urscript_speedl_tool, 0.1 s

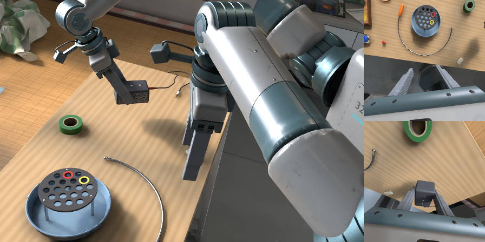R -73 677 940, 48 87 13, -26 0 97, 55. L 76 518 544, -6 100 2, 0 -2 100, 76. Camera 755, 7 63 78, 99 -12 0

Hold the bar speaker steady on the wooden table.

speedl(in_tool([-0.023, -0.103, 0.016, 0.31, 0.04, 0.60]), a=5) # right
rq_move(166) # right
speedl(in_tool([0.007, 0.115, 0.071, -0.02, 0.00, 0.54]), a=5) # left
rq_move(120) # left
